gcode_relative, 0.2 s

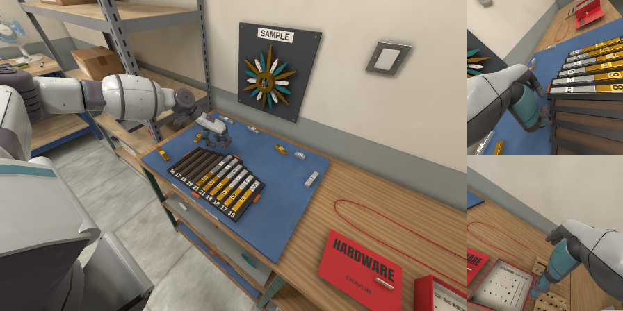R 556 -414 320, 0 0 -100, 100 0 0, 119, tips 21 -14 152, 30 130 154, 6 130 155. L 604 490 74, 5 -9 -99, -55 83 -10, 9, tips 24 -38 133, 26 -79 136, 9 -54 92. Base. Head 39 44. Camera 168 51 619, 56 45 -70, 63 -78 0

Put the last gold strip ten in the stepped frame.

T2 G91 G1 X14.1 Y16.6 Z0.2 A0.0 B0.0 C8.0 S8.6
